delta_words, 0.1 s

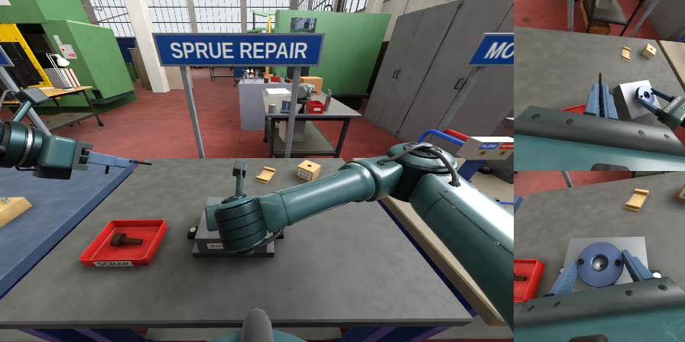R -60 325 308, -18 65 74, 97 0 24, 79. L -305 200 325, 40 63 67, 90 -14 -40, 4. Base. Head 0 34. Camera 441, 0 57 82, 100 0 0

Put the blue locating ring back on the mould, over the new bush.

R right 1 down 1 near 1 tipaway 0 close 10 L near 1 close 4 B500500500 E501500
